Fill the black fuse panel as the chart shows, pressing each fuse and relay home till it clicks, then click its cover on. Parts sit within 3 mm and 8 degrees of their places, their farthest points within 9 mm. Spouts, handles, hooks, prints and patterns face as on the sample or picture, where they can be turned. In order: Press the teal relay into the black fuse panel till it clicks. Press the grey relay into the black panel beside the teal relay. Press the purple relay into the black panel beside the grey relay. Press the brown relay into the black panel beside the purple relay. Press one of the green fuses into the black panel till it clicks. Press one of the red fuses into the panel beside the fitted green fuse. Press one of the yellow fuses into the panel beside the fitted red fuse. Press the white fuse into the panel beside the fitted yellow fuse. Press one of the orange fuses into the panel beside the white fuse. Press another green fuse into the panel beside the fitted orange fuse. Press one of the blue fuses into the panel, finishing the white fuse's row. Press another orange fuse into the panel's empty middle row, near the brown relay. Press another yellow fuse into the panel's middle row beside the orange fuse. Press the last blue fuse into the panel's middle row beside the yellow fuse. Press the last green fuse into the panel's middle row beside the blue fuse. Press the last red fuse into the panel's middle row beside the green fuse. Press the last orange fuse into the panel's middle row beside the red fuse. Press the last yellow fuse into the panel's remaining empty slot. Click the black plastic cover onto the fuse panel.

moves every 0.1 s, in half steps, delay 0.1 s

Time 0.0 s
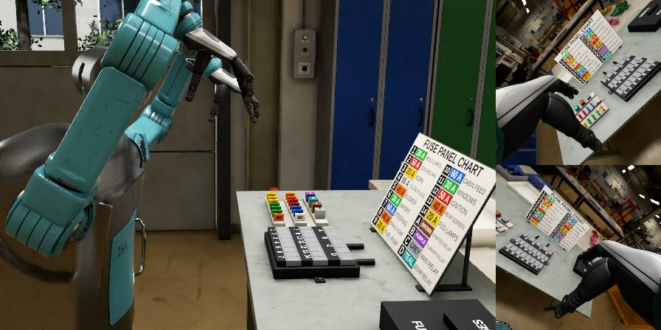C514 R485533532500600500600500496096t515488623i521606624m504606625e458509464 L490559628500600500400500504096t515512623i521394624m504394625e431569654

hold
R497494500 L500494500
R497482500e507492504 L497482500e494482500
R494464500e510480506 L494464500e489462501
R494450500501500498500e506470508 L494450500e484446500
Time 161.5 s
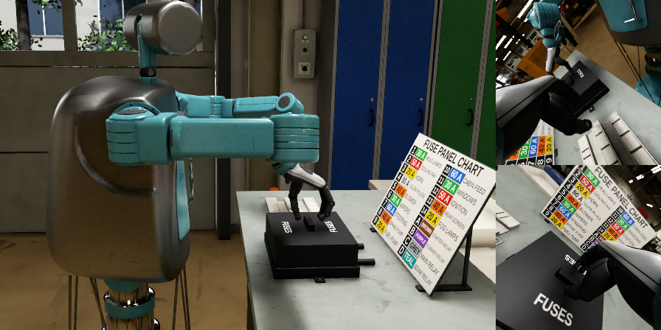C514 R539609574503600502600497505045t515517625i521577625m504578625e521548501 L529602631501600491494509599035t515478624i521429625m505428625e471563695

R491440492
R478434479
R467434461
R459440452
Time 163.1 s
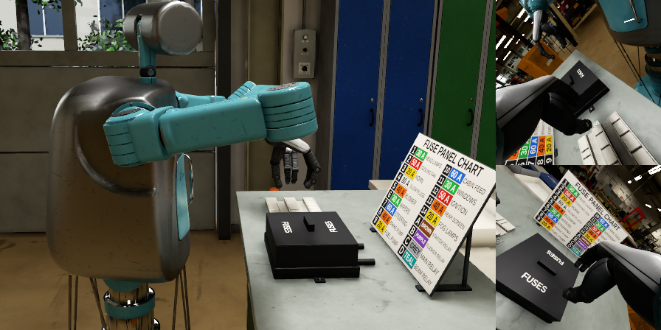C514 R527586561503600502600497505050t515515624i521580625m504580625e517534488 L529602631501600491494509599035t515478624i521429625m505428625e471563695

hold
hold
hold
hold
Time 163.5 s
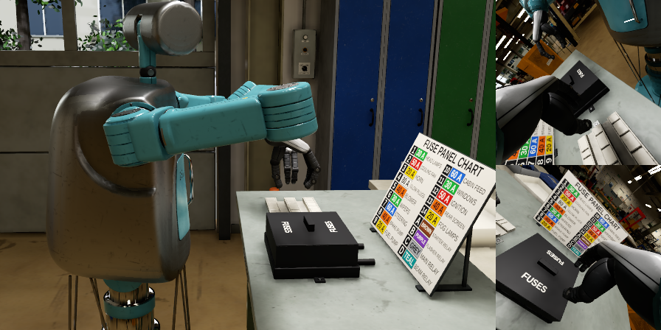C514 R527586561503600502600497505050t515515624i521580625m504580625e517534488 L529602631501600491494509599035t515478624i521429625m505428625e471563695

done
